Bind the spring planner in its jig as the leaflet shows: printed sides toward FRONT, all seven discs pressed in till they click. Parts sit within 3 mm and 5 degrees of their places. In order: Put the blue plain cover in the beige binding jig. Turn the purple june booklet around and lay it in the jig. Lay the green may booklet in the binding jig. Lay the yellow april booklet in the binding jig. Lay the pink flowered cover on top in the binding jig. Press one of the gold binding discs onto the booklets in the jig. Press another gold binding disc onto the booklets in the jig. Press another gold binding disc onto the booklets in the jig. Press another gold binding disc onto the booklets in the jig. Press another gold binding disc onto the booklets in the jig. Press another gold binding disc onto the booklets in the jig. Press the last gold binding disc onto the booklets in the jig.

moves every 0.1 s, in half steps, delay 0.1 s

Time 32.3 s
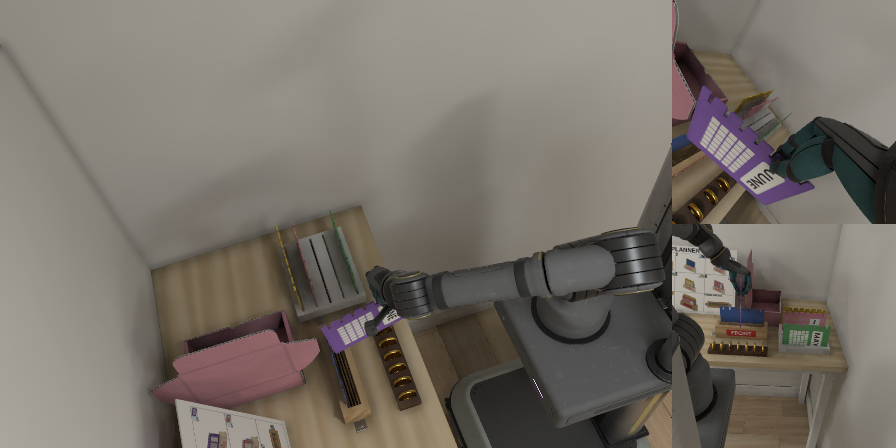C554 R487781409499600503444497583000t513533605i517544606m503544605e581714383

R484488491501412502500e532496511
R485490496501426502500e518496509
R486490498501438502500e509498507
R487492501501446502500e501498504
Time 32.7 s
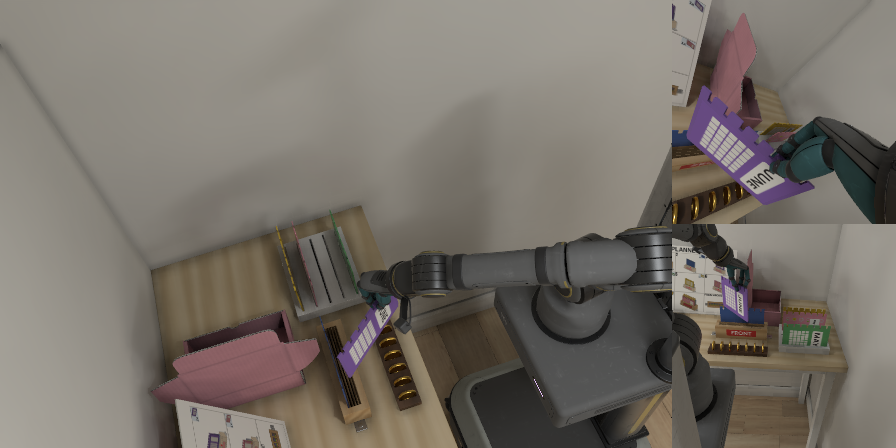C554 R484779407497600502413496548000t513533605i517544606m503544605e585713384

R487492503501452502500e495498503
R486492505501456502500e489498501
R488492505501458502500e485498502
R488492507499458502500e482496505
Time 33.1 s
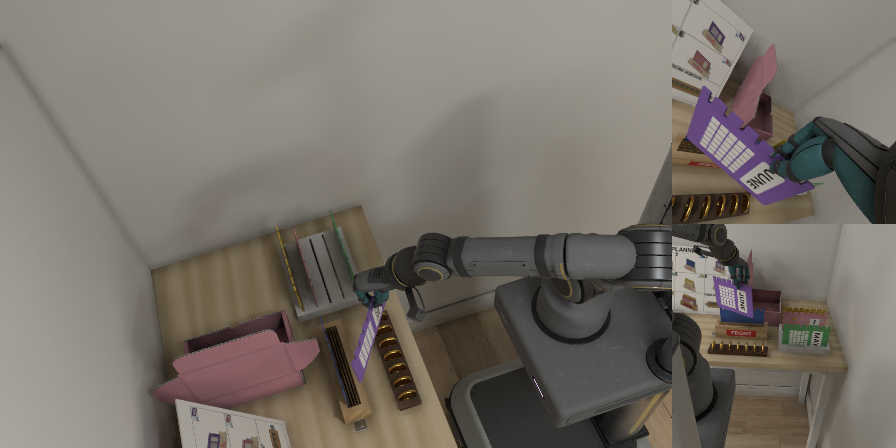C554 R483778407495600501403495524000t513533605i517544606m503544605e584713384

R487492509500458500500e479494509
R485492510499460502500e475492516
R484492512499460502500e473488524
R484490514499460502500e472484534
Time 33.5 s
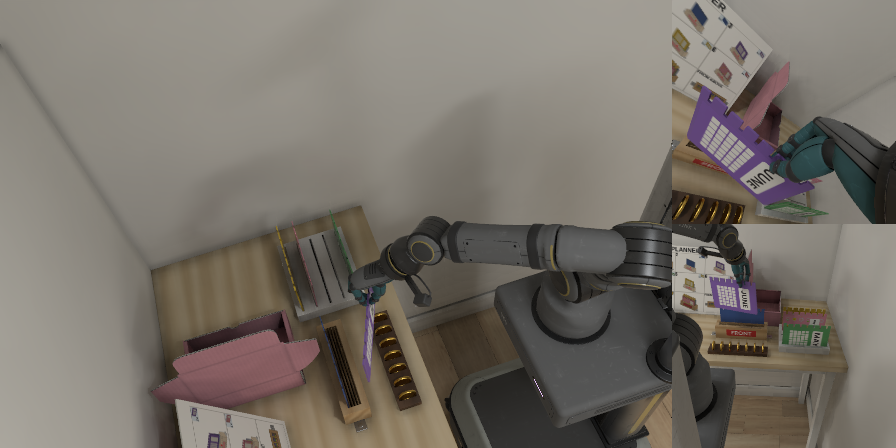C554 R481777408495600500400495505000t513533605i517544606m503544605e581712385

R485490519499460502500e473480546
R486490519499464502500e476480551
R488492520499470502500e480482550
R489492518499476502500
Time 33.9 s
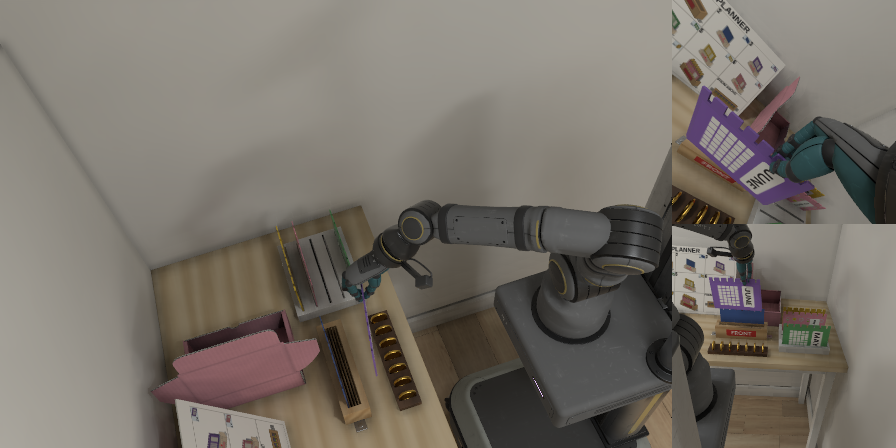C554 R479776410494600499402494483000t513533605i517544606m503544605e577709391

R492496514500482500500
R493496509500488500500
R496498505
hold
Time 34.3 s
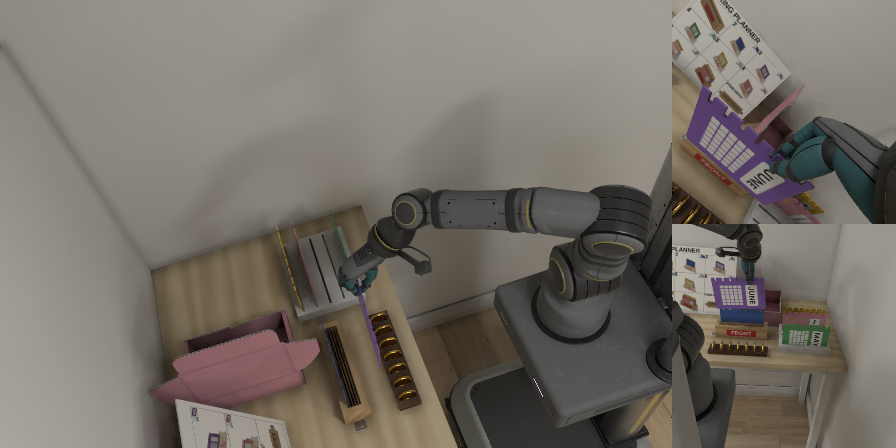C554 R477775413493600498404493472000t513533605i517544606m503544605e575707398

hold
R481504501493500496500
R463508500486498492500
R448516500481498493500e462492668
